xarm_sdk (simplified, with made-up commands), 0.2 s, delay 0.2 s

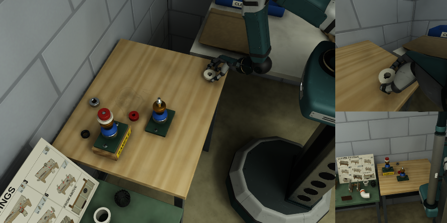R 489 -50 21, 58 41 -71, 58 -82 0, 34, tips 15 12 124, 15 79 125, 6 43 74. Camera 299 850 1031, 23 -52 -82, -92 -39 -2
arm.set_servo_cartesian([488.9, -50.0, 20.7, -180.0, -45.1, 35.2])
arm.set_gripper_position(303)
arm.move_thumb(15.1, 11.8, 124.4)
arm.move_index(15.0, 78.9, 125.4)
arm.move_middle(6.5, 43.3, 74.4)

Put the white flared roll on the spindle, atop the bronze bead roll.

arm.set_servo_cartesian([488.9, -50.1, 20.8, -180.0, -43.9, 35.7])
arm.set_gripper_position(158)
arm.move_thumb(15.2, 18.4, 123.5)
arm.move_index(15.9, 71.2, 124.5)
arm.move_middle(6.5, 43.3, 71.4)
